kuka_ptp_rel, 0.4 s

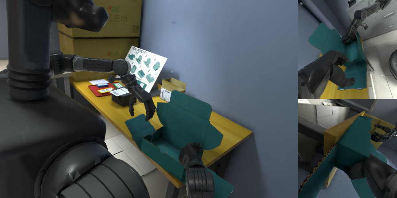R joints 18 41 -23 123 32 -34 -69, 533 -168 50, 94 -9 -32, 8 100 -3, 0, tips 14 43 123, 22 55 126, 6 54 126, -11 43 120, -28 49 109. L joints 99 50 -87 106 108 -55 -24, 479 106 127, -2 -7 -100, -26 96 -6, 59, tips 15 -10 124, 21 -83 125, 4 -84 125, -12 -84 122, -28 -86 109. Torso joints 180. Base. Camera -44 -362 549, 70 57 -43, 67 -74 10

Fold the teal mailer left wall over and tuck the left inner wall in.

L: PTP_REL {A1 -6.08, A2 2.57, A3 5.94, A4 -10.21, A5 11.79, A6 -10.28, A7 -28.53}
L: GRIP(58.8)
